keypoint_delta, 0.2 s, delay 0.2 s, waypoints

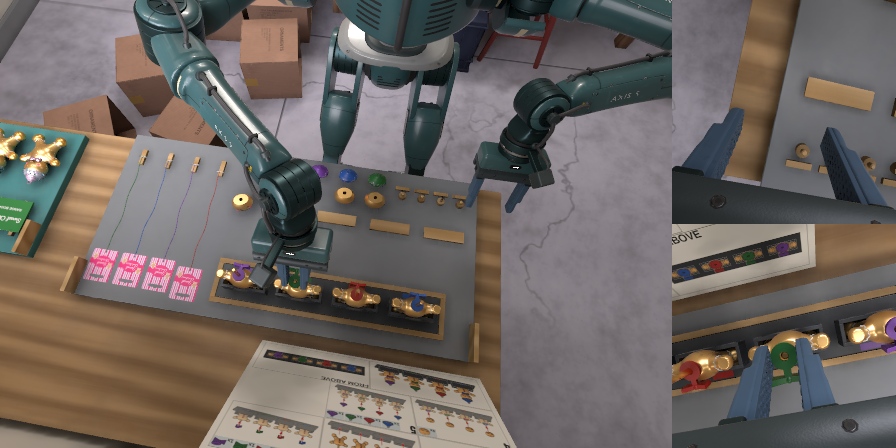R -66 598 127, -6 94 -34, -99 0 16, 21. L 304 642 288, -5 93 -37, -99 1 16, 66. Base. Camera 746, 0 94 35, 100 -1 0

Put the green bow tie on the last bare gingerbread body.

R500515500479500503521500497 L405509515501501501501501501 B500501500
